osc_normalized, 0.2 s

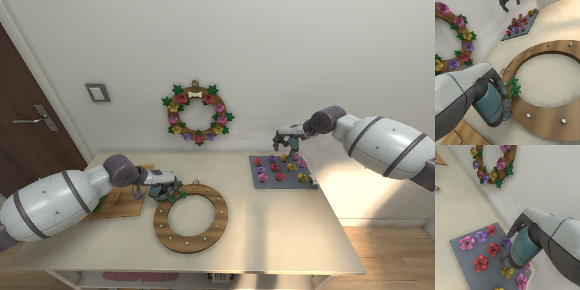R 820 -296 139, 1 1 -100, 87 50 1, 34, tips 21 20 153, 22 95 154, 8 54 93. L 662 210 31, 0 1 -100, -71 70 0, 1, tips 24 -42 133, 27 -73 136, 8 -55 88. Base. Head 0 38. Camera 195 0 669, 79 0 -62, 0 -100 0

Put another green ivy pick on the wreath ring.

[0.000, 0.000, 0.000, 0.000, 0.000, 0.000, 0.44, 0.000, 0.000, 0.000, 0.000, 0.000, 0.000, 0.000, 0.000, 0.000, 0.000, 0.000, -0.015, -0.001, -0.006, 0.008, 1.00, 0.000, 0.000, 0.000, 0.000, 0.000, 0.000, 0.000, 0.000, 0.000, 0.000, 0.000, 0.000, 0.000, 0.000]
